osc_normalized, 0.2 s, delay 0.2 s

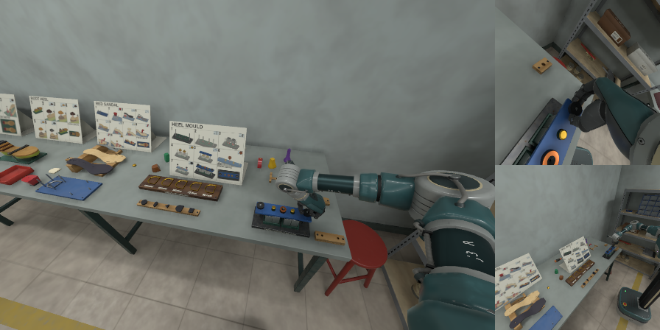R 484 -269 104, 0 0 -100, -15 -99 0, 23, tips 15 27 124, 23 65 125, 7 66 125, -9 40 59, -21 40 53. Base. Camera 137 -10 667, 75 -5 -66, -7 -100 0

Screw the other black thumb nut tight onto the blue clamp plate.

[0.000, 0.000, 0.000, -0.010, -0.010, -0.664, 0.82, 0.000, 0.000, 0.000, 0.000, 0.000, 0.000, 0.000, 0.000, 0.000, -0.006, 0.004, -0.004, 0.000, 0.000, 0.000, 0.000, 0.000, 0.000]
